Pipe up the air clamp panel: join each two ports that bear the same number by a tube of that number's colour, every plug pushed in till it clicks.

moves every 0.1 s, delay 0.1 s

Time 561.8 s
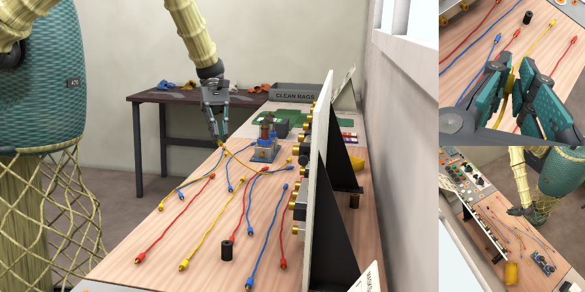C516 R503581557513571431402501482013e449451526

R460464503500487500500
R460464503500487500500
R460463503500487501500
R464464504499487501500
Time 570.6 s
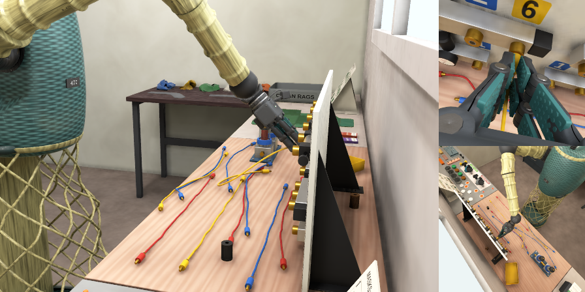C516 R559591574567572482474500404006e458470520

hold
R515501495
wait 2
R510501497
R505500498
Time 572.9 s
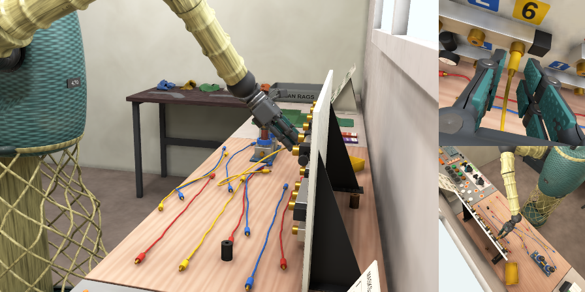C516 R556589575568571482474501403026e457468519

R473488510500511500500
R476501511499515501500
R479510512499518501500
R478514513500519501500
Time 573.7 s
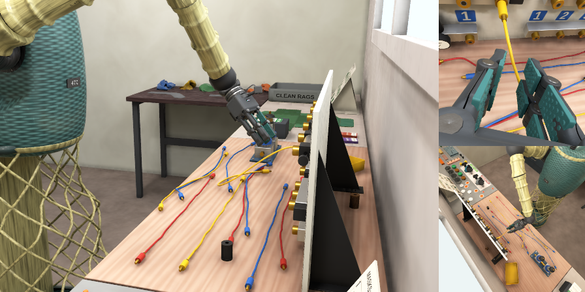C516 R536590584554571455436501423026e459466535

R480514511499518501500
R480514511499519500500e511525513
R480514512500519500500e513534502
R480514510500518500500e510528505
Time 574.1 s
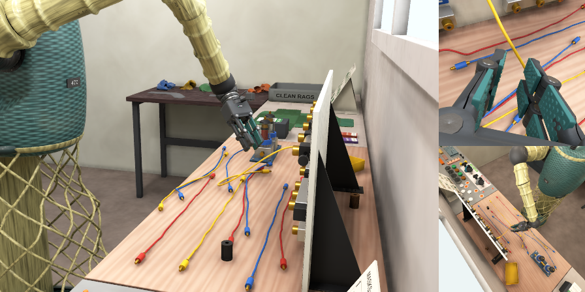C516 R527596589539571441417500445026e464474544

R480514510500518500500e509527508
R480514511500518500500e510534501
R480515510500518500500e509534501
R481518507500518501500e507528506
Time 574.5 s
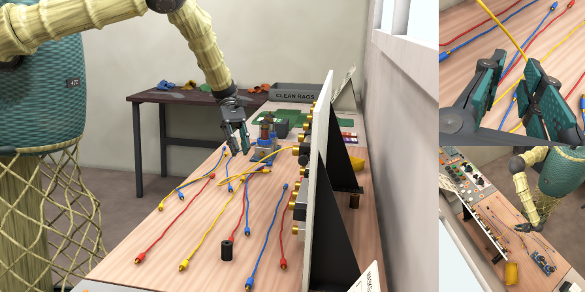C516 R519602593524571434406500467026e468488545

R482517505500516501500e505522507
R486517501499510500500
R491515497500504500500
R496507497
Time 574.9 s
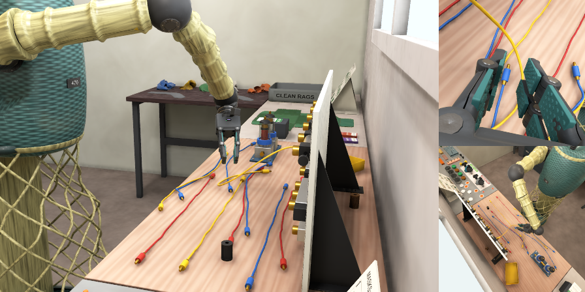C516 R510610596505571430400500492026e470498547

R499502499500500500500
hold
hold
R498499486
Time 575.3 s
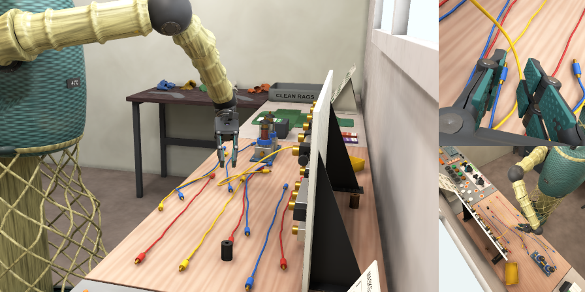C516 R509612595505571430400500493026e471499546

R496498471
R495498463
R496500463
R501505465
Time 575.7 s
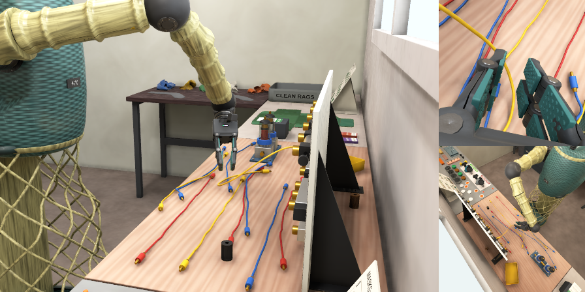C516 R508612585505571430400500493026e470496538

R506513468
R509523479
R510528495
R507525515
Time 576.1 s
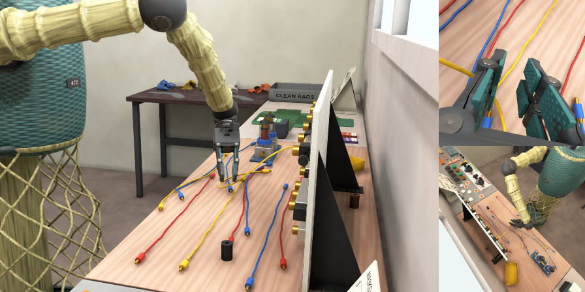C516 R509616572505571430400500493026e469498530

R503518529
R499510536
R497504537500500499500
R497502532
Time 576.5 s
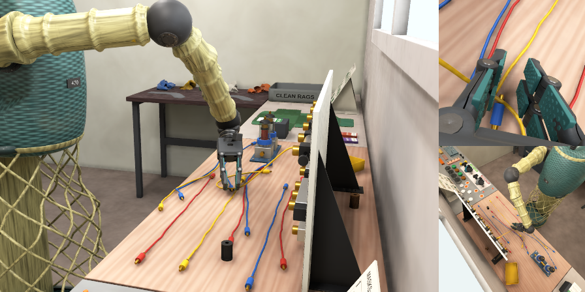C516 R512626582505571430400499493026e471507539

R497502524500500500500
R498502513
hold
hold
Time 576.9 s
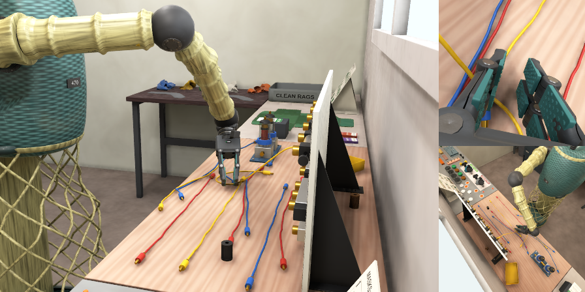C516 R511627592505571429400500493026e472510548

hold
hold
R500498501500499500500
R501492505500496500500
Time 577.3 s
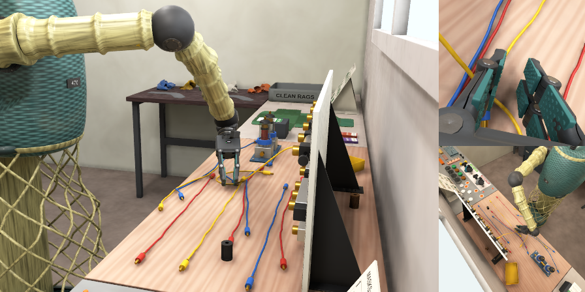C516 R511627592505571429400500493026e472510548

R502486510500492500500
R503488516500490500500e499492506
R503493520500489500500e501505504
R503497521500489500500e501511501
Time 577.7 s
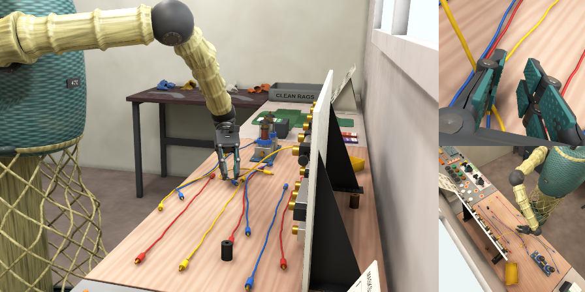C516 R511623596511571430401500485026e472506549

R503500521500490500500e501509507
R501500521500491500500e500503511
R501498519500492500500e500504506
R500500512500495500500e501509502
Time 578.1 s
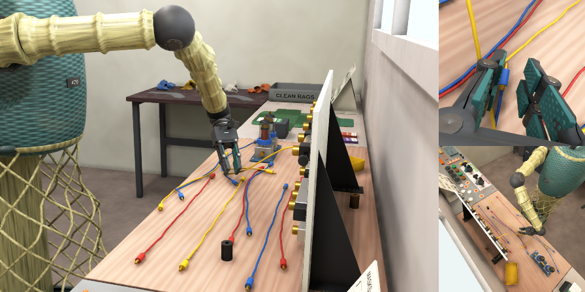C516 R513622605521571433405500470026e472509552

hold
hold
hold
hold
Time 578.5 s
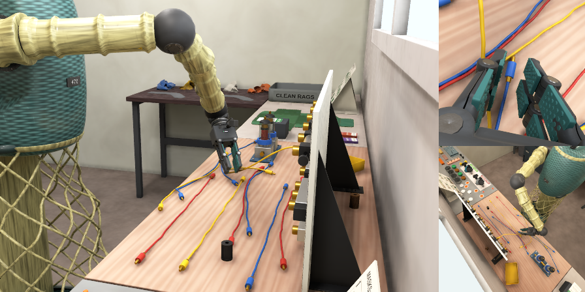C516 R513622609525571434407500464026e472511553

R502506492500500500497
R504511485
R505513485500499499500
R504512488
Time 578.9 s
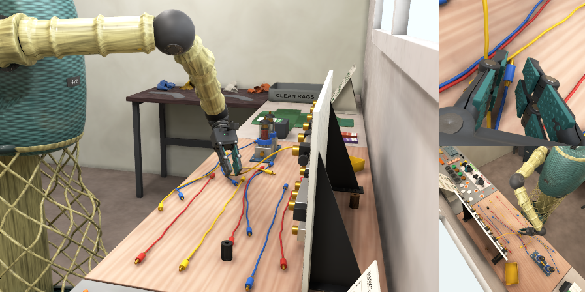C516 R514625606525571434407500464023e472512551

R502510491
R502507494
hold
R501502499
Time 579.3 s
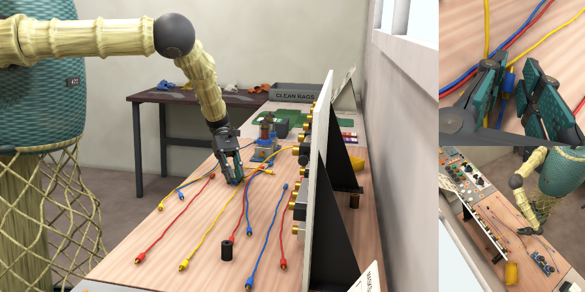C516 R515629602526570434407500463023e472514549

R501502499500500500477
hold
hold
hold
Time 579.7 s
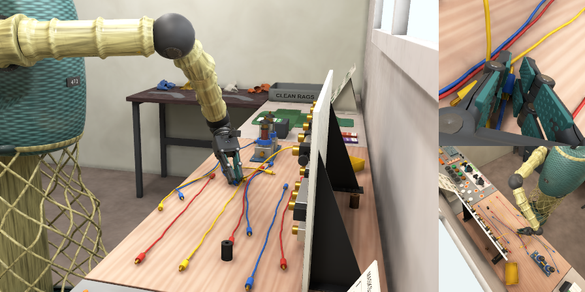C516 R515629602526571434407500463014e472514548

hold
hold
R501492490
R501484479500499500500
R498483468500494500500
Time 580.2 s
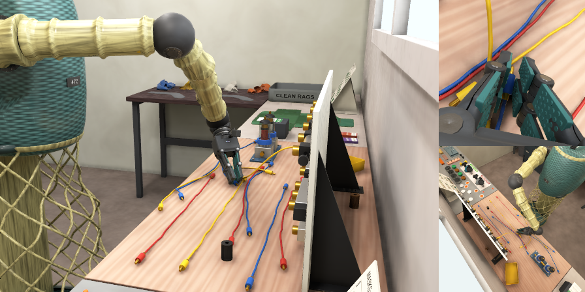C516 R515629601526571434407500463013e472513547

R495487461500488500500
R496491458500484500500
R499494458500482500500
R505494460500482500500e488477459
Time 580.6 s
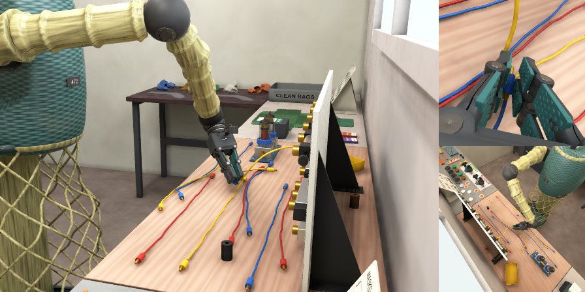C516 R514622584537571440414501448013e470501532

R512492461500482501500e486478458
R520491464500482501500
R526490469500481500500
R529491472500481500500
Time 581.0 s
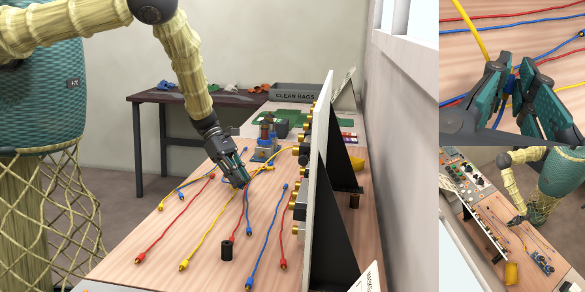C516 R519619566552571452432500426013e464491514

R532492474500481500500
R535495476500481499500
R537498479500482499500e489498474
R538500485500484500500
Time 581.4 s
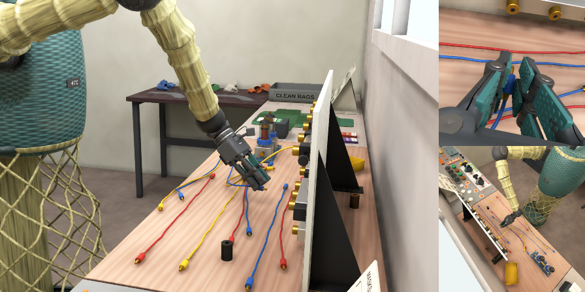C516 R533616555563571469456500410013e458485502

R538502488500486500500
R531502492
R522501494501498500500
R511500497
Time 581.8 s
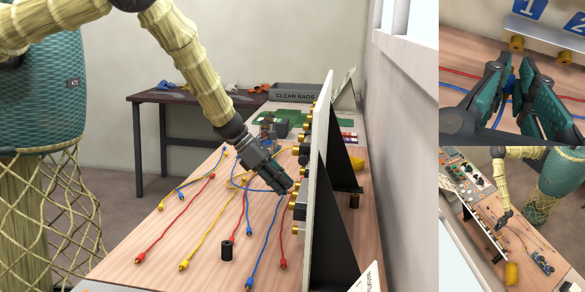C516 R549616549568571482475500403013e457486498

hold
R500500501
hold
hold
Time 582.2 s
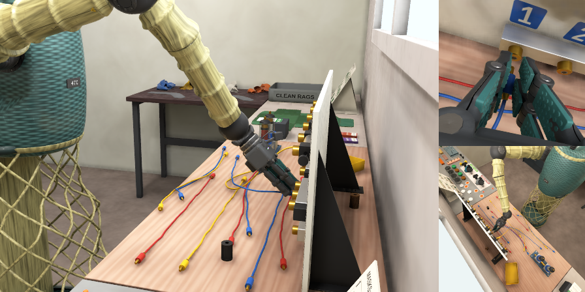C516 R552616548568571482475500403013e457487498

hold
R501499500500499499500
R503499499
R504499499
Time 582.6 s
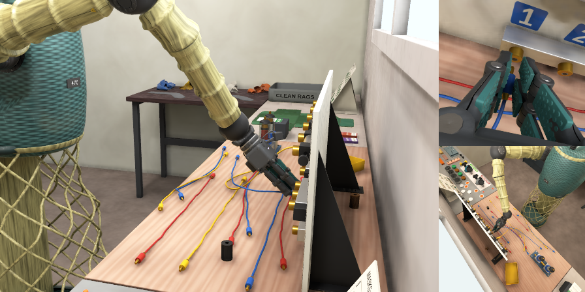C516 R552616548569571483475500403013e457487498

R504499499
R504499499
R506500498
R507500498
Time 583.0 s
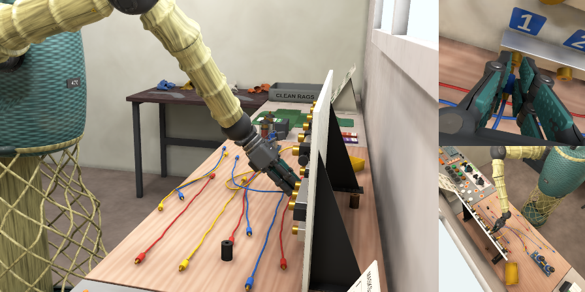C516 R554616547569571483475500403013e457487498

R507500499
R507499499499500499500e501504500
R510499498
R512500497
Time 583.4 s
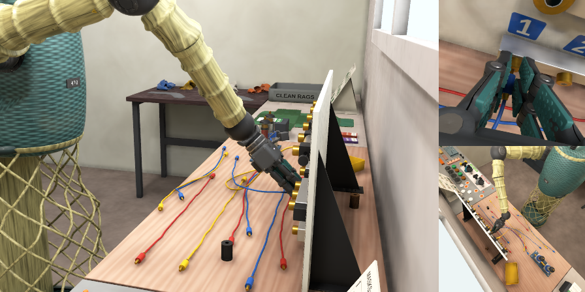C516 R556616547568571483475500403013e458488499

R513500496
R513500496
hold
R512500497
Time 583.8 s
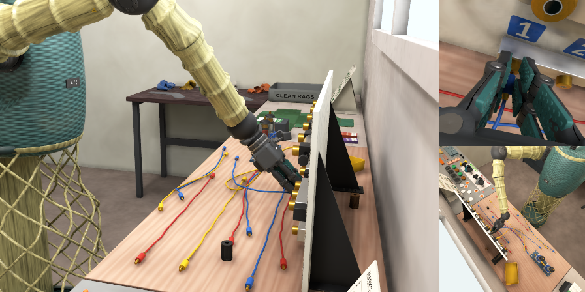C516 R557616547567572483475500403013e458488500

hold
R512500497
R513500496
R515500496
R515500496
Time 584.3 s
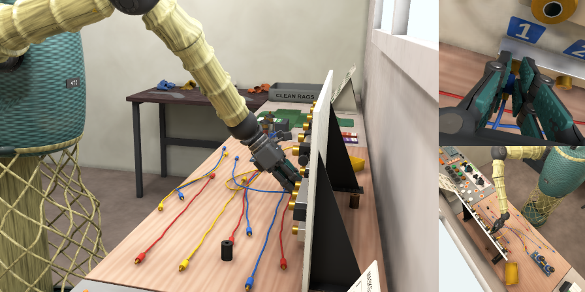C516 R557616547567572483475500403013e458488500

hold
hold
hold
R508500497
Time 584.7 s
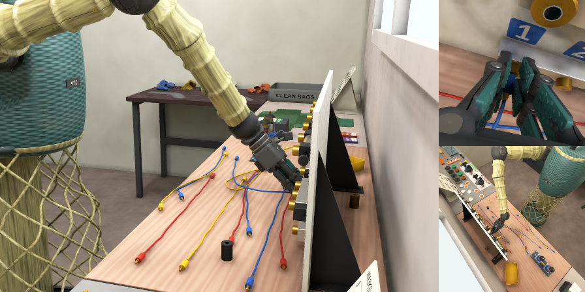C516 R558616547567572483475500403013e458488501

R503500499
R500500500
R498500501
R497500501
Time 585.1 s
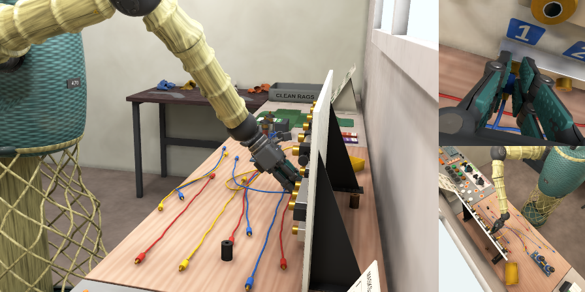C516 R558616547569571483475500403013e458488500

hold
hold
R499499500500500500500
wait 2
R499499500
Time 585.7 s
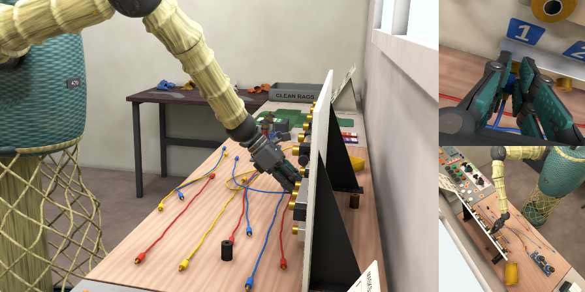C516 R558616547570570482476500403013e458489499

R500500500
hold
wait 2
R500500500500500500513
hold
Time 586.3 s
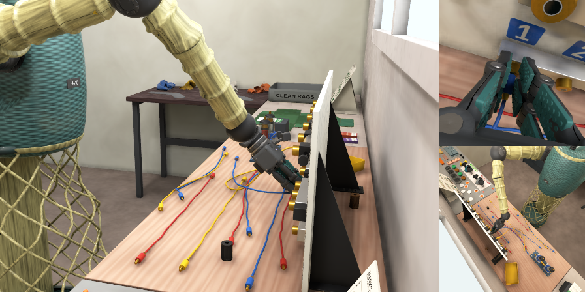C516 R558616547570570483476500403013e458489499

hold
hold
R497497501
R488490504500500501500
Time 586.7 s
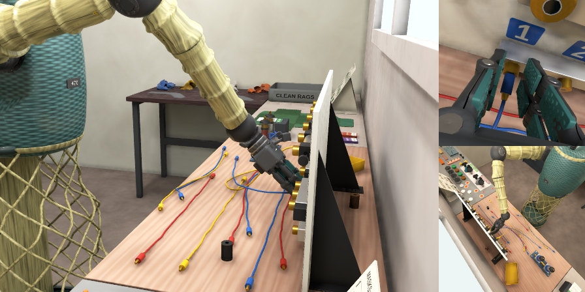C516 R558616547570570483476500403026e458489499

R478482506
R468477509500497500500
R462476511500493500500e483476483
R460479511500488500500e480478477
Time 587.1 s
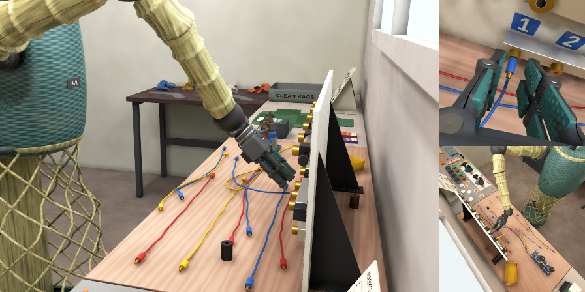C516 R549610549570570484477500403026e455481497

R460482511500484500500e478480475
R460484515500482500500e479483477
R463487521500481501500e482486481
R469491529500481501500
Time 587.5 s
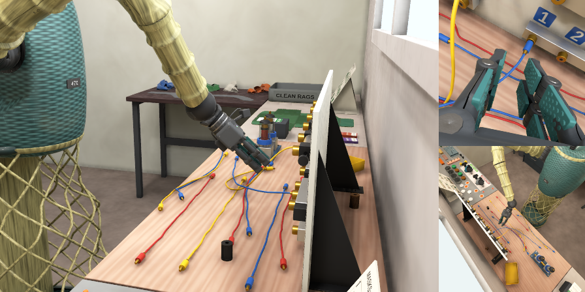C516 R529600556571570502503500400026e446472487

R475494536500481500500
R482499542500482500500
R489502544500482500500
R495505545500481501500e511508512
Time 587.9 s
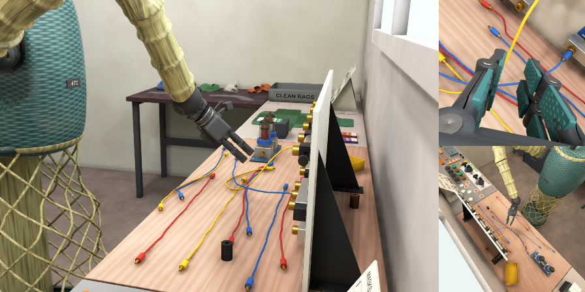C516 R520598570569570519527500404026e444469486

R498506545500481501500e513511514
R499506545501482500500e514510517
R500506546501482500500e514510519
R499507546500481500500e514510519
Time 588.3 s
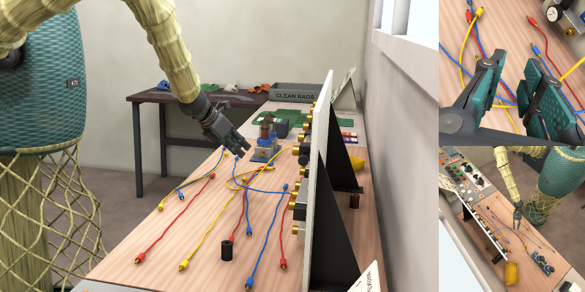C516 R518601592559570539555500416026e449472493

R499506546500481500500e514511521
R500506545500482500500
R500507545500482500500
R500506546500482500500
